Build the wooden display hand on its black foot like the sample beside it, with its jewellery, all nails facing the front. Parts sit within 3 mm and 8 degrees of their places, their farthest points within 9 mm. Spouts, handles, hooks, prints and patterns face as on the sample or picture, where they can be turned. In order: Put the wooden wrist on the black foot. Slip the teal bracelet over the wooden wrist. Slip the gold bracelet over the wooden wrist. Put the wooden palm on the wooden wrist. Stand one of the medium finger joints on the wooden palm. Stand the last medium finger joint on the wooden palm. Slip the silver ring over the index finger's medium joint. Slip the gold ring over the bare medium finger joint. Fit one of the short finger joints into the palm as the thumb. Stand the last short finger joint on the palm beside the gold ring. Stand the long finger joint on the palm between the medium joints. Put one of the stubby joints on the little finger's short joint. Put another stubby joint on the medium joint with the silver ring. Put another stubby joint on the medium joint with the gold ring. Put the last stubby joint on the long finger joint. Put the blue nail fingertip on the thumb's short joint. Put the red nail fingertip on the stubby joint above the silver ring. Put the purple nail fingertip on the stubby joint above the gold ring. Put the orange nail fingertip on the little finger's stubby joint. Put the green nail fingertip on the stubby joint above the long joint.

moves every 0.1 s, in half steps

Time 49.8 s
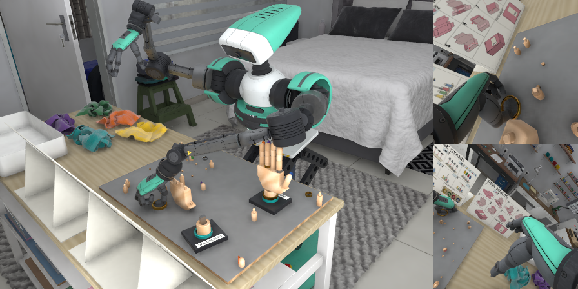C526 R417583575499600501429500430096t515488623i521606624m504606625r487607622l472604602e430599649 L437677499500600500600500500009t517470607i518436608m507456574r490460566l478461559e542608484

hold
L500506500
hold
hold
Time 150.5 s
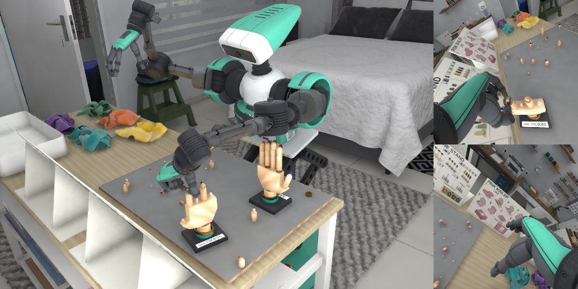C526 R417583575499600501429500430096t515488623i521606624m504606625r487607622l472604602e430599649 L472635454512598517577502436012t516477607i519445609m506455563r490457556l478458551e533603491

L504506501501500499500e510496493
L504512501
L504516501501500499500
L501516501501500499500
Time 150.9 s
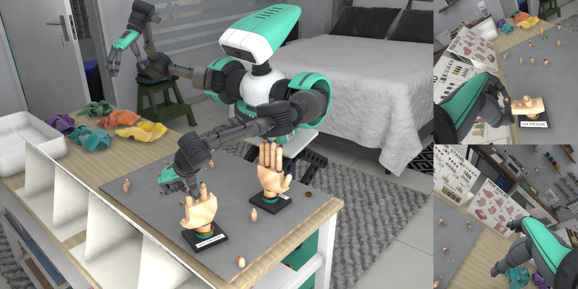C526 R417583575499600501429500430096t515488623i521606624m504606625r487607622l472604602e430600648 L472637454513597518577502436012t516477607i519445609m506455563r490457556l478458551e535603490

L503514503501500499500e489508506
L503510503501500499500e487506507
Le496500504
hold
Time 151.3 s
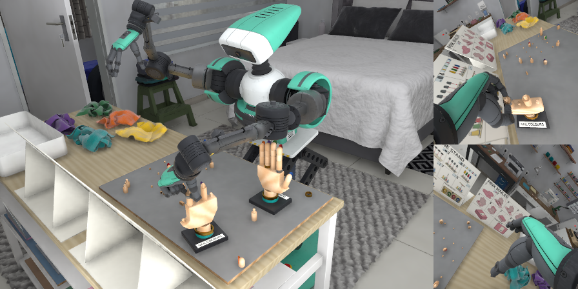C526 R417583575499600501429500430096t515488623i521606624m504606625r487607622l472604602e430599649 L473639455514597519577502436012t516477607i519445609m506455563r490457556l478458551e533605491

L501502501
hold
hold
L501496501e487494510
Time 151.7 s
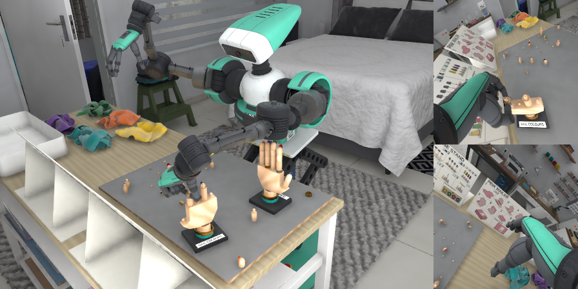C526 R417583575499600501429500430096t515488623i521606624m504606625r487607622l472604602e430599649 L473639455514597519577501436012t516477607i519445609m506455563r490457556l478458551e534605490

L500488500499500501500e486490511
L500484500e501488501
L500486500499500501500e517486492
L503492500e516488493
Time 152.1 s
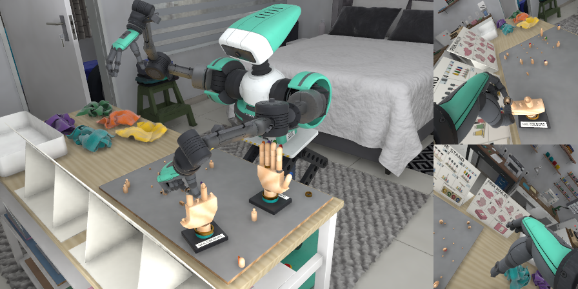C526 R417583575499600501429500430096t515488623i521606624m504606625r487607622l472604602e430599649 L472636454513597518577501436012t516477607i519445609m506455563r490457556l478458551e533603491

Le509494497
hold
L499502501
hold
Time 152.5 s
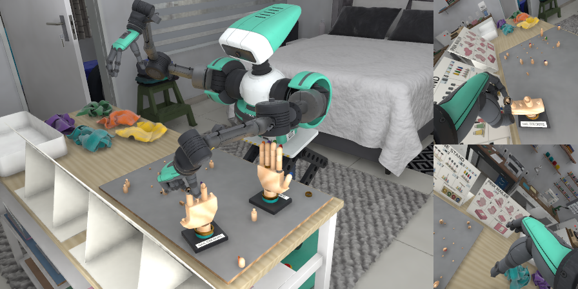C526 R417583575499600501429500430096t515488623i521606624m504606625r487607622l472604602e430599649 L472635454513597518577502436012t516477607i519445609m506455563r490457556l478458551e534603490

hold
hold
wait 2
L501504499
hold
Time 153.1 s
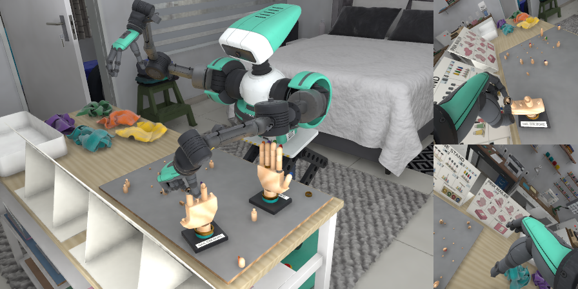C526 R417583575499600501429500430096t515488623i521606624m504606625r487607622l472604602e430599649 L472636454513597518577502436012t516477607i519445609m506455563r490457556l478458551e533603491

hold
L500500503500500500500
hold
L500500500497500500500
L497498497496500501500
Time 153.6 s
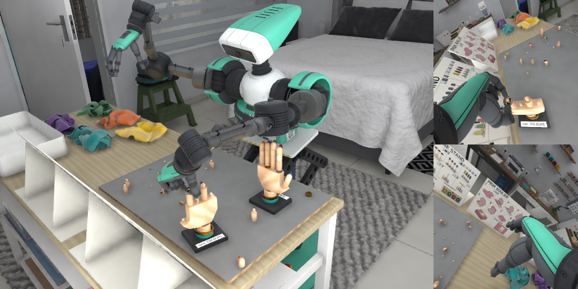C526 R417583575499600501429500430096t515488623i521606624m504606625r487607622l472604602e430599649 L472636454513598518577501436012t516477607i519445609m506455563r490457556l478458551e533603491

L497500497496500501500
L500506500e510496493
L501510501e524496485
L504508501
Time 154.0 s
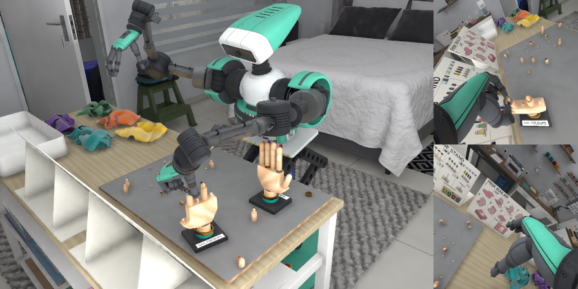C526 R417583576499600501429500430096t515488623i521606624m504606625r487607622l472604602e430599649 L472636454513598516577500436012t516477607i519445609m506455563r490457556l478458551e535603490

L504506504
L504502507
L503504506
L501506501
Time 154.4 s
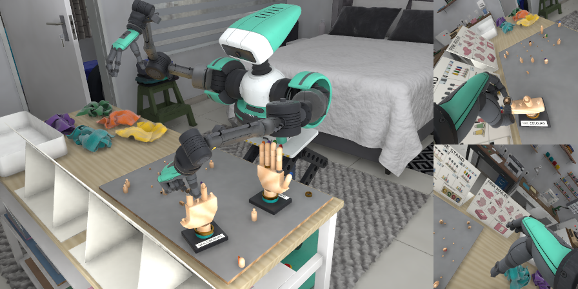C526 R417583575499600501429500430096t515488623i521606624m504606625r487607622l472604602e430599649 L473637455513598516577500436012t516477607i519445609m506455563r490457556l478458551e541602486

L500508500
hold
hold
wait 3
L501502501
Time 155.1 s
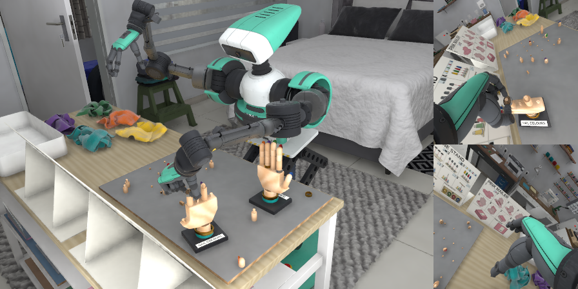C526 R417583575499600501429500430096t515488623i521606624m504606625r487607622l472604602e430599649 L472637454513598516577500436012t516477607i519445609m506455563r490457556l478458551e541602486

hold
L501500501
hold
hold
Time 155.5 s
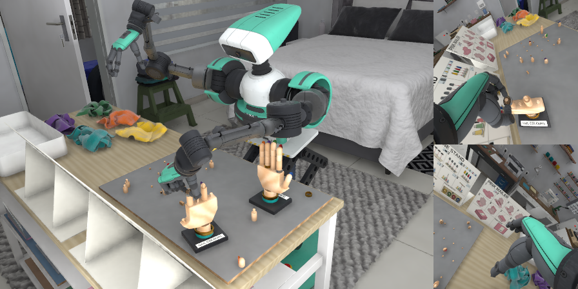C526 R417583575499600501429500430096t515488623i521606624m504606625r487607622l472604602e430599649 L472637455513598516577500436012t516477607i519445609m506455563r490457556l478458551e541602486

L501504501
L500506500
L500510500501500499500
L500512500503500497500t501498498
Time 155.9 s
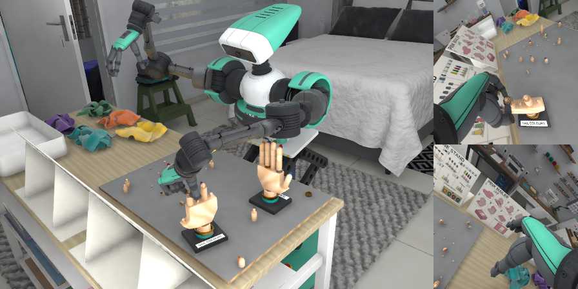C526 R417583575499600501429500430096t515488623i521606624m504606625r487607622l472604602e430599649 L472638455513598517577500436012t516477607i519445609m506455563r490457556l478458551e540603486

L500514500504500496500
L500512500e452512528
L500510503503500497500e457506531
L503508503e479502515
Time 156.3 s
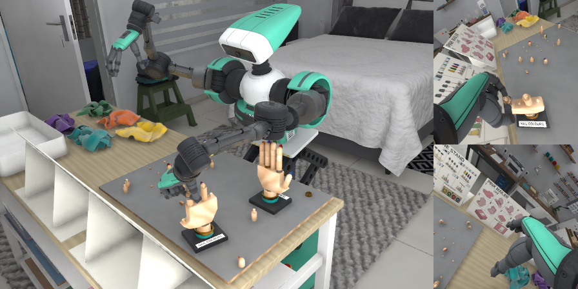C526 R417583575499600501429500430096t515488623i521606624m504606625r487607622l472604602e430599649 L472640455515597519577501437012t517477607i519445609m506455563r490457556l478458551e532605491

Le500498500
hold
hold
hold
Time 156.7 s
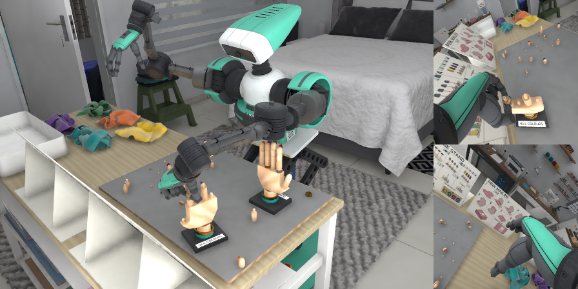C526 R417583575499600501429500430096t515488623i521606624m504606625r487607622l472604602e430599649 L473640455515597519577500436012t517477607i519445609m506455563r490457556l478458551e532605491

hold
Lt500498499i501505497
Lt500499500i500502499e507496496
Lt500501500i500499500
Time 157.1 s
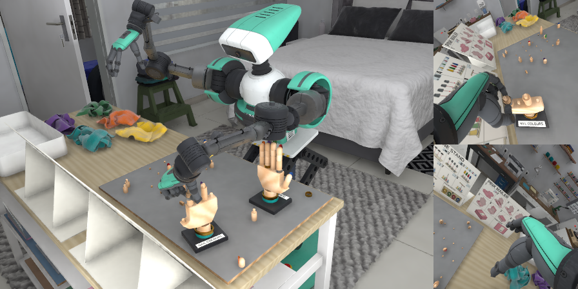C526 R417583575499600501429500430096t515488623i521606624m504606625r487607622l472604602e430599649 L473640455515597519577500436013t517477607i519444609m506455563r490457556l478458551e532605491

Lt500502500e510498493
Lt500502500i500498500
L501502501t500503500i500497500
Lt499507501i499488499m500501505r500500503l500500502
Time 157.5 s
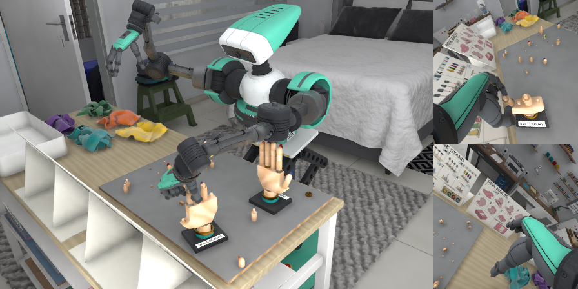C526 R417583575499600501429500430096t515488623i521606624m504606625r487607622l472604602e430599649 L473640455515597519577500436018t517481607i519441609m506455563r490457556l478458551e534606490

Lt497509506i497482499m500502507r500502506l501502505
Lt498506504m500501508r500501504l500501503
Lt499501500i498493499m500500506r500503504l501502505
Lt501497496m500499504r500502504
